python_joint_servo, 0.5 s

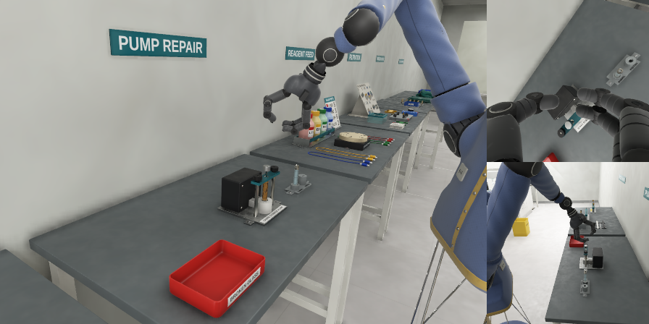R joints 152 15 -124 119 -68 17 -9, 701 -68 1083, 49 -22 -84, -86 -26 -44, 27, tips 0 -25 158, 15 24 160, -15 24 160. Torso joints 464. Camera 622 958 1289, 17 -94 -31, -98 -19 4
arm.servo_j([2.654, 0.256, -2.160, 2.079, -1.181, 0.298, -0.161])
arm.gripper.move(0.027)
arm.move_thumb(0.000, -0.025, 0.158)
arm.move_index(0.015, 0.024, 0.160)
arm.move_middle(-0.015, 0.024, 0.160)
torso.move(0.464)

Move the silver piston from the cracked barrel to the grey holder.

arm.servo_j([2.557, 0.253, -2.124, 1.959, -1.160, 0.461, 0.005])
arm.gripper.move(0.028)
arm.move_thumb(0.000, -0.026, 0.158)
arm.move_index(0.015, 0.025, 0.160)
arm.move_middle(-0.015, 0.025, 0.160)
